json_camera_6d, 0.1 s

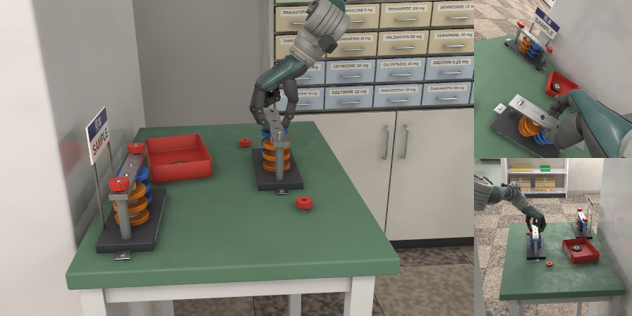R 80 -75 980, 4 93 37, -100 5 -2, 23, tips 15 28 124, 23 66 125, 6 66 126, -10 43 56, -22 42 51. Camera 406, -3 -93 -37
{"arm": {"position": [0.080, -0.075, 0.980], "rotation": [0.039, 0.367, -0.929, -0.998, 0.050, -0.022], "gripper": 0.023, "thumb": [0.015, 0.028, 0.124], "index": [0.023, 0.066, 0.125], "middle": [0.006, 0.066, 0.126], "ring": [-0.010, 0.043, 0.056], "little": [-0.022, 0.042, 0.051]}}

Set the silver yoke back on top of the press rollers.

{"arm": {"position": [0.081, -0.072, 0.981], "rotation": [0.039, 0.367, -0.929, -0.998, 0.051, -0.022], "gripper": 0.008, "thumb": [0.016, 0.044, 0.120], "index": [0.023, 0.056, 0.123], "middle": [0.006, 0.057, 0.123], "ring": [-0.010, 0.043, 0.056], "little": [-0.021, 0.041, 0.051]}}
